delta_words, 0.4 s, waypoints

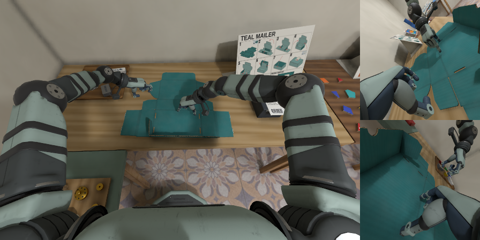R 31 617 432, 1 100 0, -97 0 26, 53, tips 13 -6 104, 13 82 106, 6 36 62, -9 34 55. L -179 565 502, 17 98 5, -92 18 -36, 29, tips 13 -11 91, 13 -67 92, 6 -37 62, -8 -34 55. Base. Head -1 58. Camera 643, 0 85 53, 100 0 0

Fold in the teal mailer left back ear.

R right 17 down 28 near 1 cw 4 open 1t500501501i500504499m500500500r500500500 L left 19 down 53 away 1 tipaway 0t500500500i500500500m500500500r500500500 B500500500 E500500
